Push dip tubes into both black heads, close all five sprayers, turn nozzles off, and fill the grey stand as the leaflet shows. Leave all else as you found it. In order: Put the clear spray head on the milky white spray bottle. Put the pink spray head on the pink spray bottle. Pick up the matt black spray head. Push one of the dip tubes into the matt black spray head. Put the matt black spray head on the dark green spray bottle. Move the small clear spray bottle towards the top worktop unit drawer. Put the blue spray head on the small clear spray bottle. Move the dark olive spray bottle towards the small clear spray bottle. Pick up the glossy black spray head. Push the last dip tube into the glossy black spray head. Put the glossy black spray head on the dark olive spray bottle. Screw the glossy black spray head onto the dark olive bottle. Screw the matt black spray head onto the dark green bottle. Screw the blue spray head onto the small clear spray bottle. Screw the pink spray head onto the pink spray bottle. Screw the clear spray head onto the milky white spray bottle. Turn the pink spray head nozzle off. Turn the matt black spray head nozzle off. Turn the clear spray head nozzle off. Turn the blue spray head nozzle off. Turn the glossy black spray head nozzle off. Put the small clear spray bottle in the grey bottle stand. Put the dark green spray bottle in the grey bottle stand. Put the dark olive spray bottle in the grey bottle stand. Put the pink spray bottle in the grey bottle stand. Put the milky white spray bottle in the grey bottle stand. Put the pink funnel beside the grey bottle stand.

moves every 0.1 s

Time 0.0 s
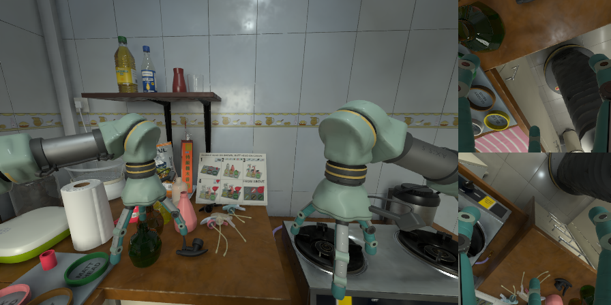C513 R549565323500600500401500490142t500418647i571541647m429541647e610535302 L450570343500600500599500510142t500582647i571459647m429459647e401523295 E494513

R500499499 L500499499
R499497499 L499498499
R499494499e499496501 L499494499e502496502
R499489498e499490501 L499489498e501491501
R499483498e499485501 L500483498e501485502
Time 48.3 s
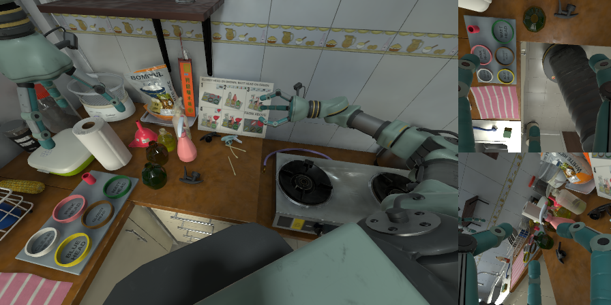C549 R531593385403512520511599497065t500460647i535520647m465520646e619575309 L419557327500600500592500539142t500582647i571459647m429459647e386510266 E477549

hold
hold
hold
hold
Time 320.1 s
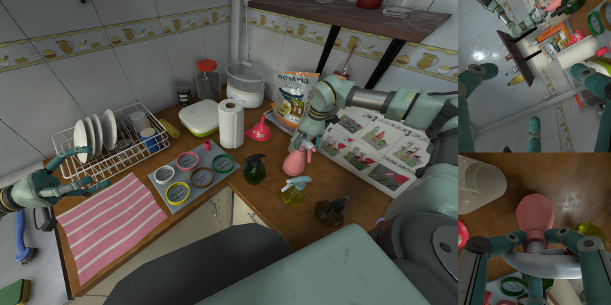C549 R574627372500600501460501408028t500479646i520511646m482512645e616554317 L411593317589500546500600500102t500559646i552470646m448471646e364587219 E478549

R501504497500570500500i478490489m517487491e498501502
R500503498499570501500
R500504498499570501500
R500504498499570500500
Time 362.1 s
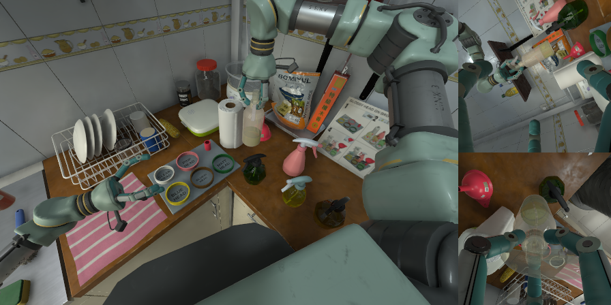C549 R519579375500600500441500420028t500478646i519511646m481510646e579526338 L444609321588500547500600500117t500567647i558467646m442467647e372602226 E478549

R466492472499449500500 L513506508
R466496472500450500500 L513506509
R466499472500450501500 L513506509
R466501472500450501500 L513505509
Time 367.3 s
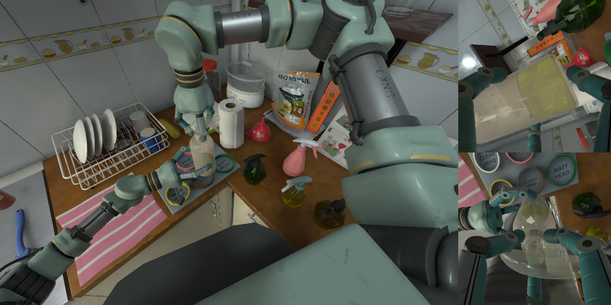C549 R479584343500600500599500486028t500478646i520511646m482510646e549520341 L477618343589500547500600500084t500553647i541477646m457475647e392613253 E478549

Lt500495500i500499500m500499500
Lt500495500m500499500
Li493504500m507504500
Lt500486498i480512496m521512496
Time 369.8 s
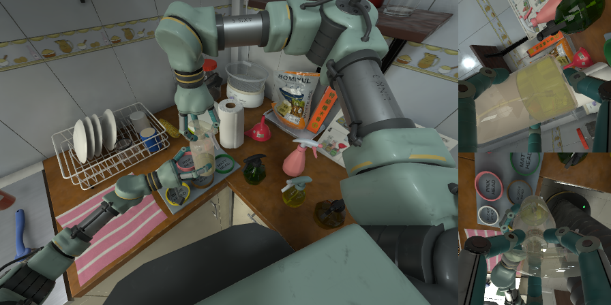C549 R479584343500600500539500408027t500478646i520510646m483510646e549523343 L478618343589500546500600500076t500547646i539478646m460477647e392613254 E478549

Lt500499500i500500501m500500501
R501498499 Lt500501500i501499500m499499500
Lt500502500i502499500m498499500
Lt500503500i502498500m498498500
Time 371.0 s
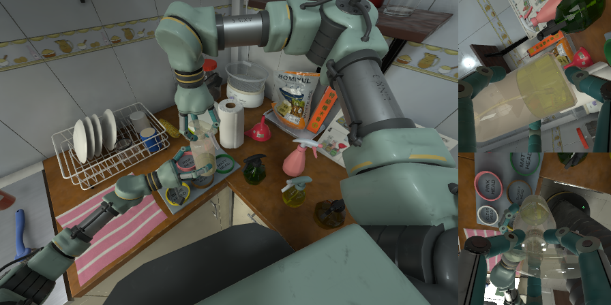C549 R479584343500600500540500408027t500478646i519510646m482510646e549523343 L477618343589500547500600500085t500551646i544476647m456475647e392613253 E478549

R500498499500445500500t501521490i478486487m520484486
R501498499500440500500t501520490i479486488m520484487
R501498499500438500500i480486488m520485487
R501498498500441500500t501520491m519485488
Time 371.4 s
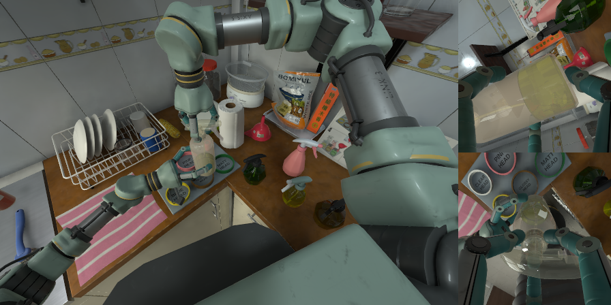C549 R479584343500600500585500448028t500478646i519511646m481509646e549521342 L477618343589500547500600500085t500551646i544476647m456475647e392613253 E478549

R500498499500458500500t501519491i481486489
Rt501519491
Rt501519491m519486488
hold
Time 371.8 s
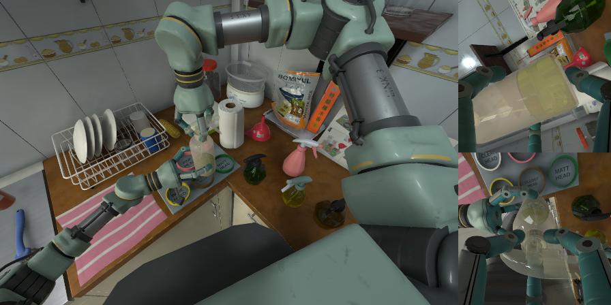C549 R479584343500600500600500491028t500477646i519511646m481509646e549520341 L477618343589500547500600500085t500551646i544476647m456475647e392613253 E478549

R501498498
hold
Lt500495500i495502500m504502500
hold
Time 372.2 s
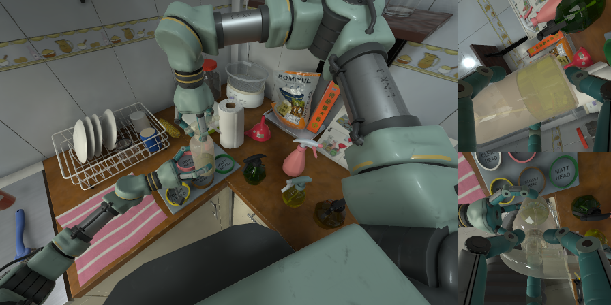C549 R479584343500600500600500491028t500477646i519511646m481510646e549520341 L477618343589500547500600500084t500550646i543476647m456475647e392613253 E478549

Lt500500501i495502500m504502500
Lt500496500i495503499m505502499
R501498499500499500500 Lt500485498i482510496m518510496
Lt500474494i470516491m530517491
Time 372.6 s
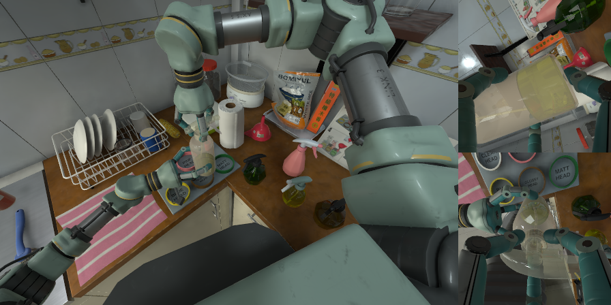C549 R479584343500600500600500491028t500477646i519511646m481509646e549520341 L477618343589500547500600500079t500549647i541477646m459477647e392613253 E478549

Lt500472493i467518489m533518489
hold
Lm532518489
hold
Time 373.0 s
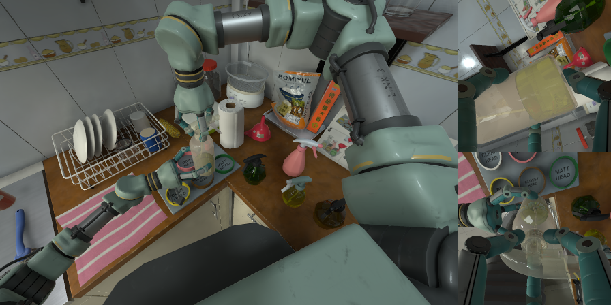C549 R479583343500600500600500492028t500477646i519511646m481509646e549520341 L477618343588500547500600500076t500547646i540478646m460478646e392613253 E478549

hold
R500499498500518500500t501524487i475483484m525483483
R500499498500536500500t501526487i474482483m527483482
R501499498500550500500t501526486i473482482m526482481
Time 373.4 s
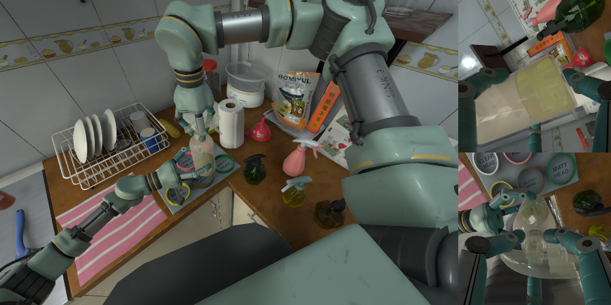C549 R479583343500600500597500475027t500478646i520510646m482510646e549520342 L477618343589500546500600500076t500547646i539478646m460478646e392613253 E478549

R501499499501554500500t501525487
R501499499501553500500
R501499499500552500500
R501499498500551500500t501525487i471485482m523480483
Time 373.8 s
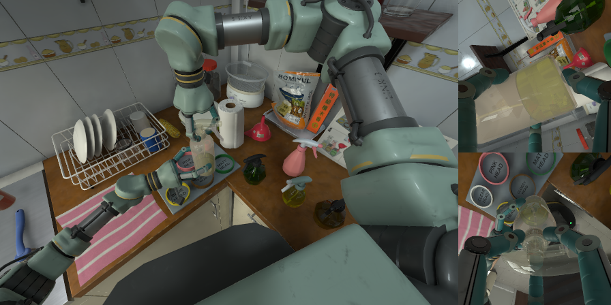C549 R479584343500600500565500424028t500478646i522507646m485513645e549522342 L478618343589500546500600500075t500546646i539478646m460478646e392613254 E478549

R501499499500551500500t501525487i469487482m521477483
R500500499500551500500t501525486i468489481m521475482 Lt500475494m533515489
R501500499501549500500
R501500499501536499500t501524488i468491482m521472481 Li468513490m534513488
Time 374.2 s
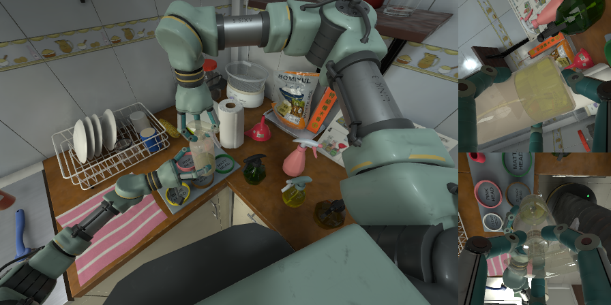C549 R478583343500600499515499401027t500480645i522505645m485516646e549524343 L478618343589500545500600500072t500545646i540483645m460481647e393613254 E478549

Rt501522488i467493482m521469480 Li467510491
R501500500502510499500t501521489i467494483m521467480
Rt501521489i467495483m520466479
Rt501521489i466496482m520465478
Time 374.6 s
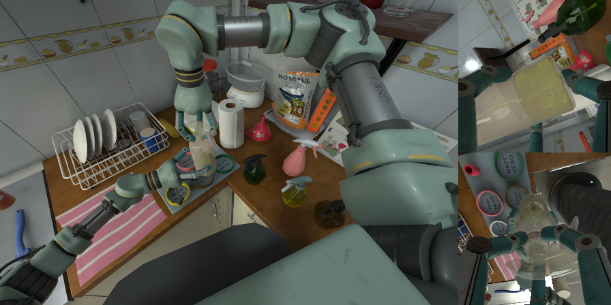C549 R478583343499600498500498400027t500481645i521506645m484518646e549525343 L478618343590500543500600501072t500545646i540483644m460481647e393613254 E478549

Rt501521489m520464478 Li466508492m534513487
R501500500502510499500t501521489i466497482
R501500500502520499500t502521489i465498482m520463477 L500498499
R502501500502524498500t502520489m519462477
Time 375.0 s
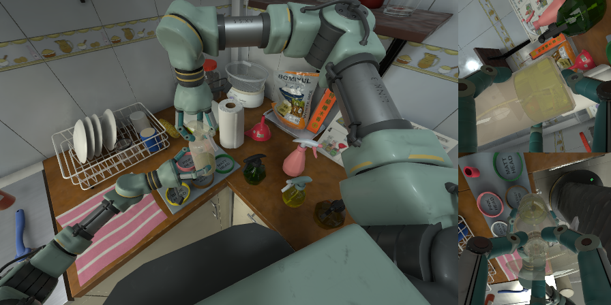C549 R478583343499600498494498400027t500482645i521506645m484518647e549525343 L478618343590499543500600501072t500544646i539482644m460480647e393613254 E478549

Rt502520489i465499482
Rt502520490i466501483
R501501500503507499500t502520490i466502483 Lt500478494i466507492m535512487
Rt502519490i466502483
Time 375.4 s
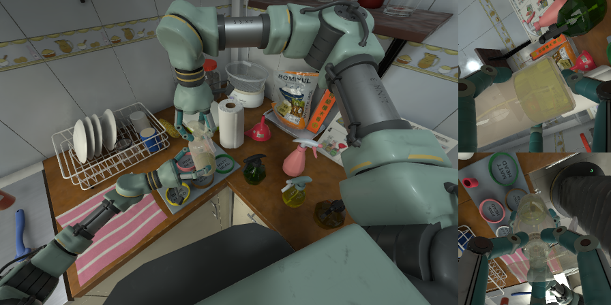C549 R479583343499600498483498402027t500483644i519507645m482519647e549526343 L478618343591499542500600501072t500544646i539482644m459480648e393613255 E478549

Rt502519490i466503483m521460476
Rt502519490
R502501500502503498500t502518491i469501484m522463478 Lt500481495i466506491m535514486
R502501500502496499500t502516492i471501486m521465480
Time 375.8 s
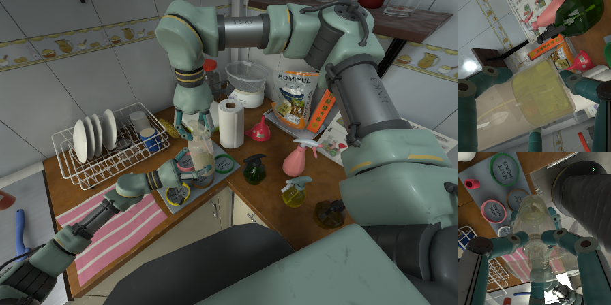C549 R478583343499600499481499402027t500482645i517509645m480518647e549526343 L478618343590501544499600500070t500542645i538483645m460479648e393612255 E478549

R502501500501489499500t502515493i473502487m520466481
R502501500501483499500t502514493i474502488m519467482 Lt500482496i465505491
R502501499501481499500t502514493i475501489m519469483
R502501499501486499500t501515493i477501490
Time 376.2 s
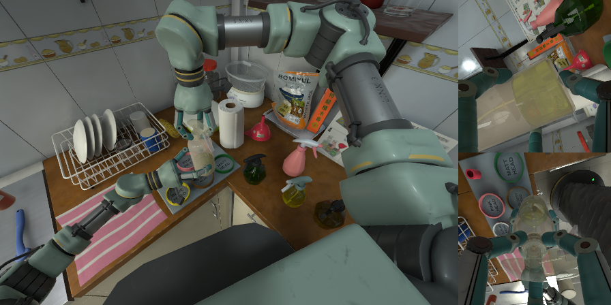C549 R478583343499600499496499400027t500481645i515510645m478515647e549525343 L478618343590501544499600500070t500542645i538482645m459479648e392612254 E478549

Rt501515493i480501491m521472484
Rt501516492i482501491m521474484
Rt501516493i482501492
Lt500483496i465505489m536513486
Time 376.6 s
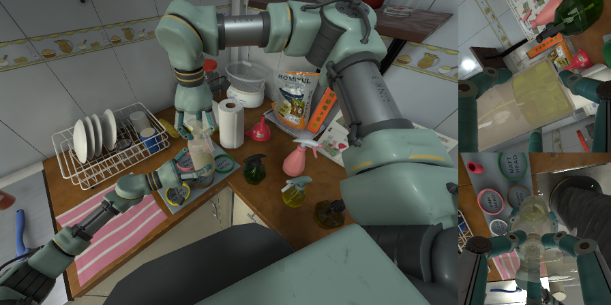C549 R478583343499600500505500400027t500479646i513511645m476512647e549524343 L478618343589501545499600499071t500542645i537481646m459479648e392613254 E478549

hold
Rt501516493i484500493m521475485 Lt500491499i482505497m519507496
Lt500500501i500501500m501500500
Lt500501500i501499500m499499500
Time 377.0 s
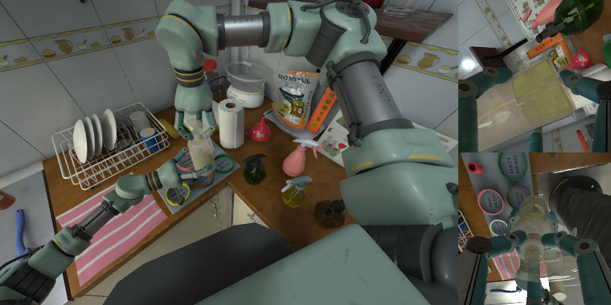C549 R478583343499600500505500400027t500479646i513511645m477512647e549524343 L478618343589501545499600499072t500544646i538482646m458479648e392613254 E478549

Lt500502500i502498500m498498500
Ri487498494m524479485 Lt500501499i502497500m498498500
Ri492495496m528483485 Lt500505499i507494500m495495499
R500499498i495494497m529485485 Lt500512500i513489500m490492499
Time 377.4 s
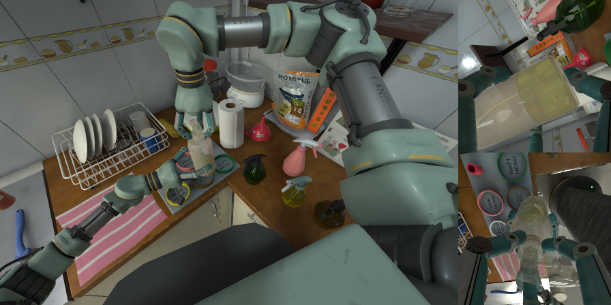C549 R479584343500600500505500400029t500479646i507515644m471506647e549525343 L478618343589500546500600500080t500549646i541480646m455478648e392613254 E478549

Ri495493496m530486484 Lt500513501i510491501m494494499
Lt500508501
Lt500501500
Rt499516492i492493495 Lt500498500
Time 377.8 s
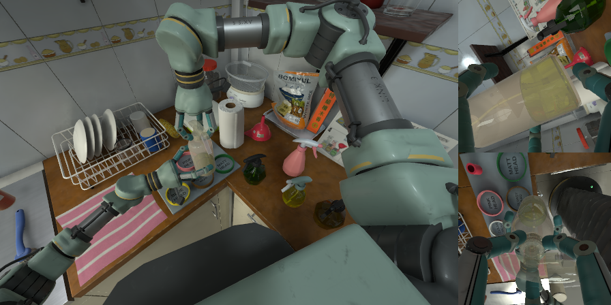C549 R479584343500600500505500400028t500479646i511513645m475510647e549525343 L478618343589500547500600500104t500561646i552470647m448471647e392613253 E478549

Li499500500
hold
hold
Rt499516492i492492495m528484484
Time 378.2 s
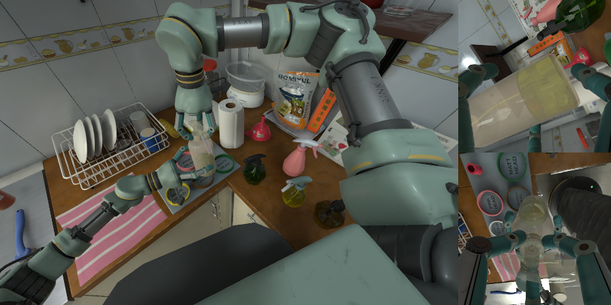C549 R479584343500600500505500400028t500479646i512513645m475510647e549525343 L478618343589500547500600500103t500560646i551470647m448471647e392613253 E478549

Rt499516492i493492495
Rt498516492
Rt498516492i491493495
Rt498517492
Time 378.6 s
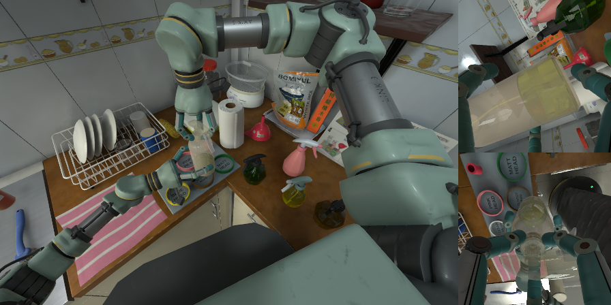C549 R479584343500600500505500400027t500479646i515511645m478512647e549525343 L478618343589500547500600500103t500560646i551470647m448471647e392613253 E478549

Rt498517492i490494495
Rt498517492i491494495
Rt498517492 L493498495
Rt498517492 L480498488
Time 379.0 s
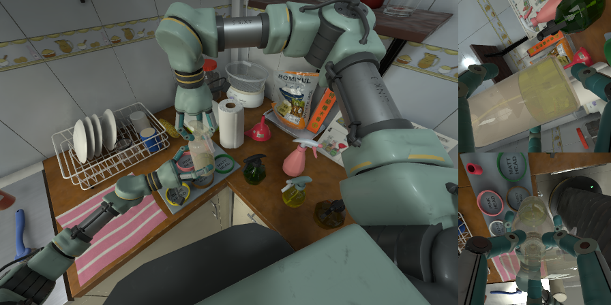C549 R479584343500600500505500400027t500479646i515511645m478512647e549525343 L477618343589500546500600500103t500560646i551470647m448471647e392613253 E478549

Rt498517492 L467498481
Rt498517492 L461498478
R509495506501506500500t498517492i491495496 L457495477
R524490520501516500500t498517492m525481484 L455490477
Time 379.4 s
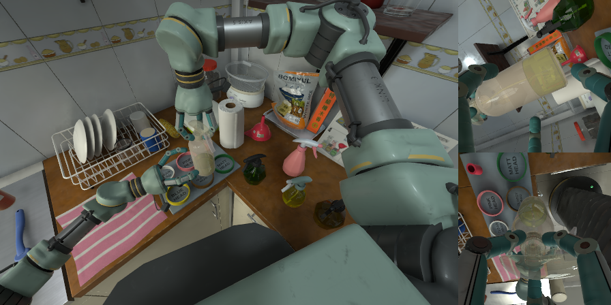C549 R479584344500600500504500400027t500479646i515511645m478512647e550525343 L465617337588500547500600500103t500560646i551470647m448471647e385611245 E478549

R539486533501526500500t498517492 L452484477
R548484541500532501500t498517492 L451479477
R551487543500534501500t498517492 L449475478
R552492543500534501500t498517492 L448474478
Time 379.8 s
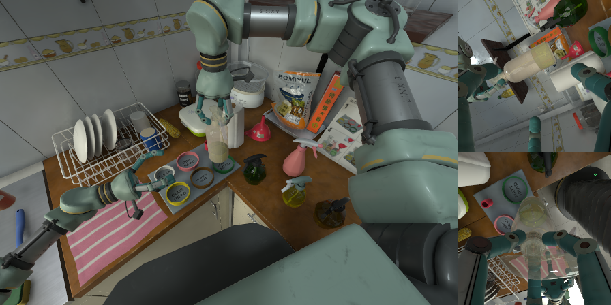C549 R493580356499600500471500404027t500479646i515511645m478512647e562524342 L448612329588500547500600500103t500560646i551470647m448471647e376605234 E478549

R550502542501534500500t498517492 L447473478
R548514540501534500500t498517492 L447473478
R544526538501534500500t498517492 L447473478
R540536535501533501500t498517492 L448473478
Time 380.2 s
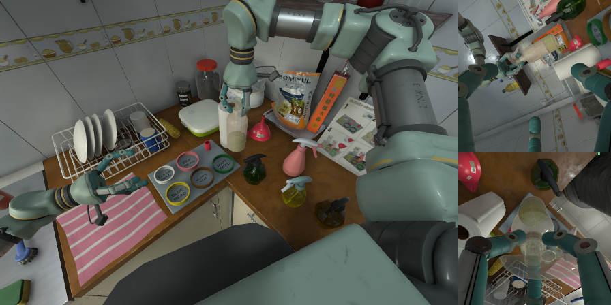C549 R507582369499600501440500420027t500479646i515511645m478512647e574528340 L432604323588500547500600500103t500560646i551470647m448471647e368596225 E478549

R538542532500533501500t498517492 L448473478
R536546530500533501500t498517492 L448473478
R535548529501534501500t498517492 L457477481
R534549528501534501500t498517492m524480484 L473485488
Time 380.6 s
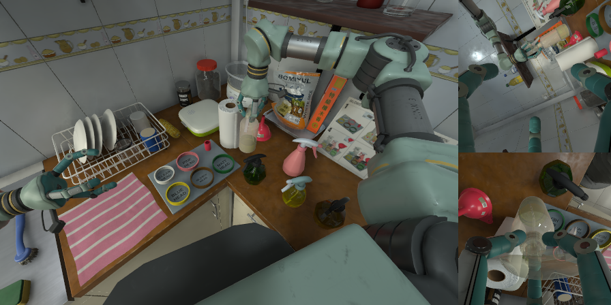C549 R520597381499600501414499449027t500479646i515511645m478512647e580539340 L414596316588500547500600500103t500560646i551470647m448471647e364587217 E478549

R532548527501532501500t498517492 L489493494
R530547525500530501500t498517492
R524542519500523501500t498517492
R515535511t498517492i492495496
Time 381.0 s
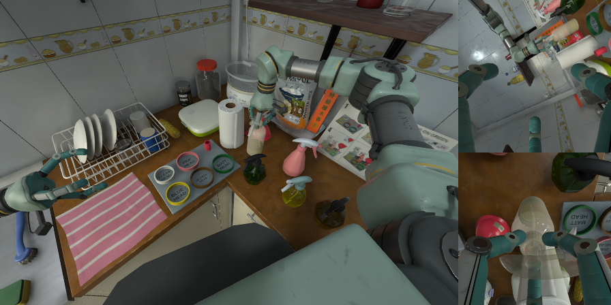C549 R531615391498600501401498487027t500479646i515511645m478512647e583549340 L409593314588500547500600500103t500560646i551470647m448471647e363586216 E478549

R507525504501506500500t498517492
R502517499t498517492
R500509498t498517492
Rt498517492
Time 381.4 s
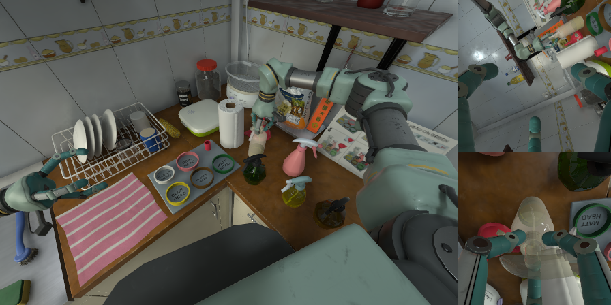C549 R533623392498600502400498493027t500479646i515511645m478512647e583554340 L410593314589500547500600500103t500560646i551470647m448471647e363586216 E478549

Rt498517492m524480483
Rt498517492
Rt498517492
Rt498517492i492495497
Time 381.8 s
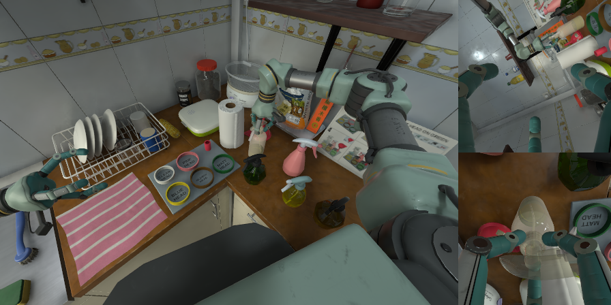C549 R533623392498600502400498492027t500479646i515511645m478512646e583554340 L409593314589500547500600500103t500560646i551470647m448471647e363586217 E478549

R501500499t499513495i494497498m519485489
Rt500504498i498499499m507494497
Rt500499500i501500500m499500500
Rt500498500i502501500m498501500
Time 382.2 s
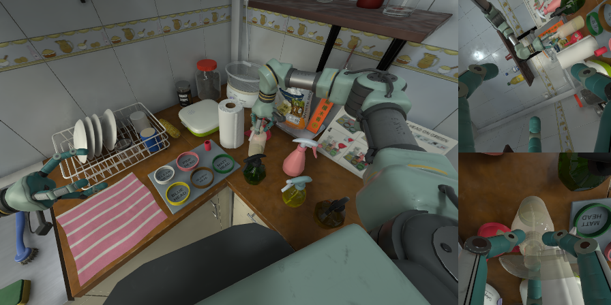C549 R533623392498600502400498492030t500477646i516511645m477513647e583554341 L409593314589500547500600500103t500560646i551470647m448471647e363586217 E478549

Rt500497500i503502500m498501500
Rt500496500i504502500m497502500
Rt500487500i513507501m490506500
Rt500489500i513506501
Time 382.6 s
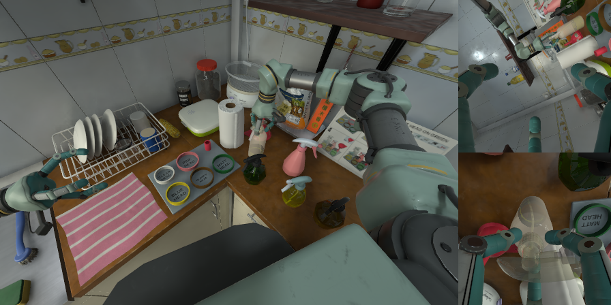C549 R533624392498600502400498492042t500471647i521514646m472515647e583554340 L409593314589500547500600500103t500560646i551470647m448471647e363586216 E478549

Rm495503500
Ri505502500
hold
hold
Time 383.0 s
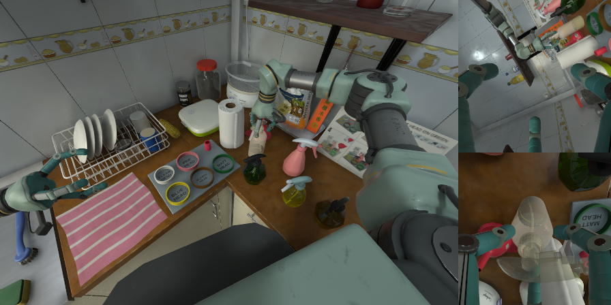C549 R533624392498600502400498492058t500463646i531518646m467519647e583554340 L410593314589500547500600500103t500560646i551470647m448471647e363586217 E478549

R502485497i501500500
R503472496
R503460496
R503456496
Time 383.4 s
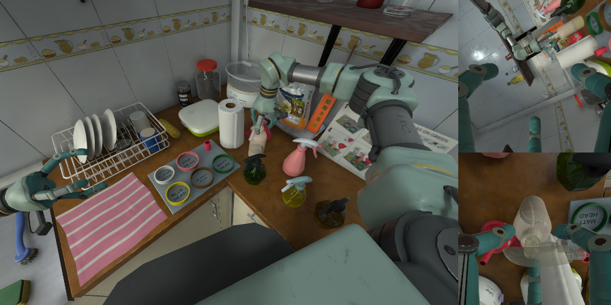C549 R533618392498600502400498492058t500463646i532518646m467519647e584550340 L410593314589500547500600500103t500560646i551470647m448471647e363586216 E478549

R503455490
R504456482
R508462468
R511468456
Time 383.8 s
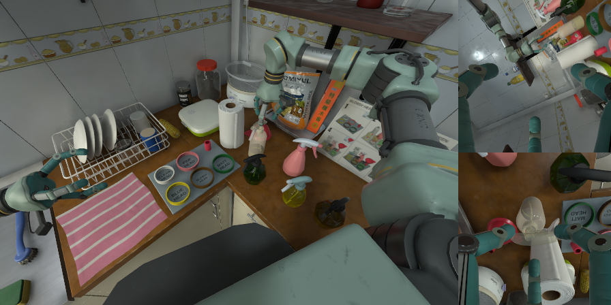C549 R534602387498600503400498492058t500463646i532518646m467519647e589543337 L410593314589500547500600500103t500560646i551470647m448471647e363586216 E478549

R514472447
R514475446
R510482461
R506491479
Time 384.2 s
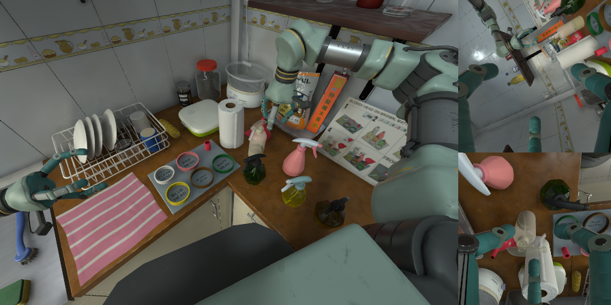C549 R538594370498600503400498492058t500463646i532518646m467519647e599540331 L409593315589500546500600500103t500560646i551470647m448471647e363586217 E478549

R502496493
R500499498
hold
hold
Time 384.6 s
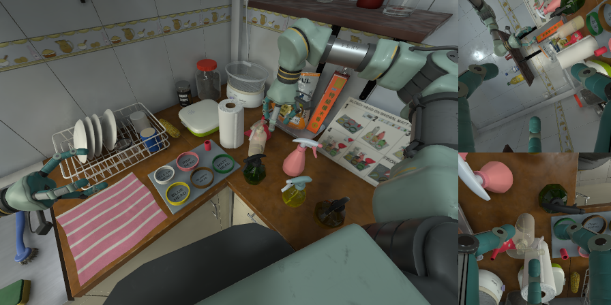C549 R539594369498600503400498492058t500463646i532518646m467518647e600540330 L409593315589500547500600500103t500560646i551470647m448471647e363586217 E478549

B497498496
B489494485
B477487469
B465481454
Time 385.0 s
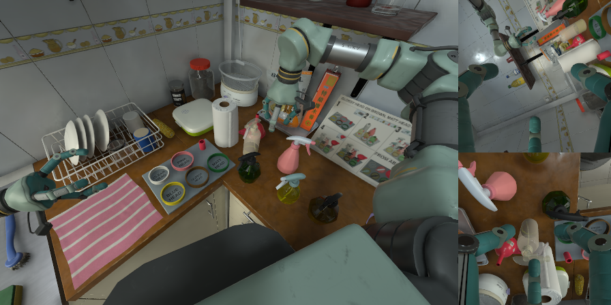C549 R540594368499600502400499492058t500463646i532518646m467519647e606540326 L410594314589500546501600500103t500560646i551470647m448471647e367586216 E478549

B456476442
B450473434
B447472431
B447473432
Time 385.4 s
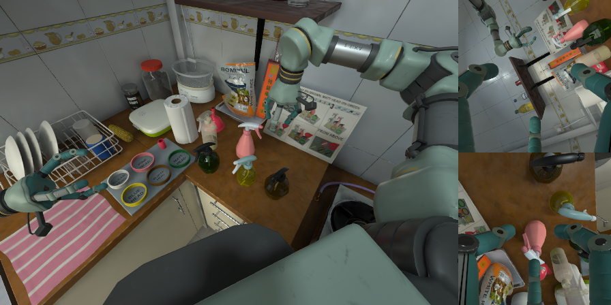C549 R539594368498600502400498492058t500463646i532518646m467518647e600540329 L410593314589500546500600500103t500560646i551470647m448471647e362586215 E478549

B452475437
B460479446
B469484459
B481490475
